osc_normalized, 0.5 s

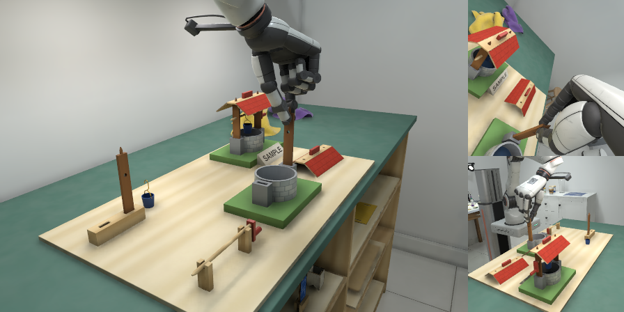R 517 -397 183, -21 -6 -98, -12 -99 8, 0, tips 20 54 176, 23 76 178, 9 64 89, -14 61 80, -31 60 72. Base. Camera 211 282 361, 51 -79 -34, -84 -54 -2

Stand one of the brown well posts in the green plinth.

[0.000, 0.000, -0.076, 0.000, 0.000, 0.000, 1.00, 0.000, 0.000, 0.000, 0.000, 0.000, 0.000, 0.000, 0.000, 0.000, 0.000, 0.000, 0.000, 0.000, 0.000, 0.000, 0.000, 0.000, 0.000]
